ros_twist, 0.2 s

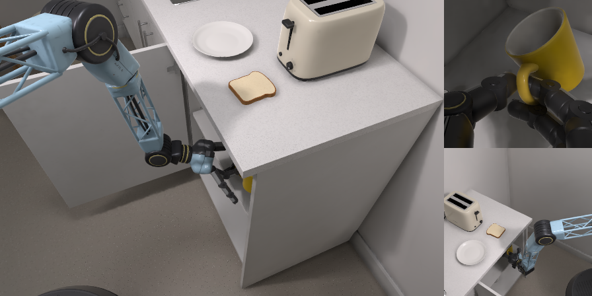R 757 -346 634, 43 -83 -36, -82 -18 -55, 0, tips 0 -11 175, 30 126 155, 0 11 175, -30 -1 167. Camera 74 -552 1583, 59 23 -77, 37 -93 0

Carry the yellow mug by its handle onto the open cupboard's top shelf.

twist: {linear: {x: 0.042, y: -0.042, z: -0.051}, angular: {x: 0.01, y: 0.01, z: 0.14}}
gripper: {position: 0.000}
thumb: {thumb_x: 0.000, thumb_y: 0.000, thumb_z: 0.000}
index: {index_x: 0.000, index_y: 0.000, index_z: 0.000}
middle: {middle_x: 0.000, middle_y: 0.000, middle_z: 0.000}
ring: {ring_x: 0.000, ring_y: 0.000, ring_z: 0.000}
